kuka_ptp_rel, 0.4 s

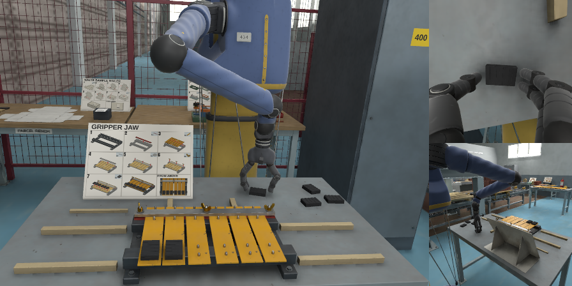R joints 76 21 -118 117 -65 -26 -64, 484 -30 33, 0 0 -100, -38 -92 0, 78, tips 0 -51 177, 15 49 178, -15 50 178. Torso joints 920. Base. Camera 1698 -451 607, -94 17 -30, 17 98 5

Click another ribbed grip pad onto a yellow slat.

PTP_REL {A1 -0.37, A2 -0.02, A3 -0.13, A4 -0.46, A5 0.31, A6 -0.23, A7 -0.46}
GRIP(62.6)
SET_thumb({thumb_x 0.0, thumb_y 6.6, thumb_z 0.0})
SET_index({index_x 0.0, index_y -6.1, index_z 0.0})
SET_middle({middle_x 0.0, middle_y -6.3, middle_z 0.0})
